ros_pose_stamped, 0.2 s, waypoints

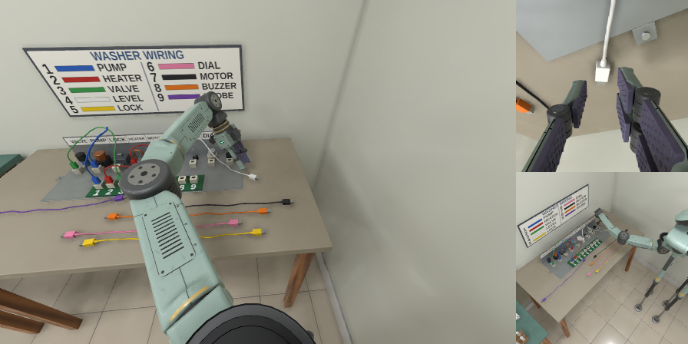R 837 1 73, -20 -43 -88, 91 -42 0, 29. Base. Head -5 42. Camera 239 -7 554, 74 -6 -67, -9 -100 0
pose: {position: {x: 0.8367, y: 0.0006, z: 0.0731}, orientation: {x: 0.818, y: 0.522, z: -0.205, w: 0.130}}
gripper: {position: 0.0291}
base: {forward: 0.0000, left: 0.0000, turn_left: 0.000}
head: {pan: -0.087, tilt: 0.732}

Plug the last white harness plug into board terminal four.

pose: {position: {x: 0.8327, y: -0.0111, z: 0.0621}, orientation: {x: 0.831, y: 0.501, z: -0.208, w: 0.125}}
base: {forward: -0.0001, left: 0.0001, turn_left: 0.000}
head: {pan: -0.089, tilt: 0.732}
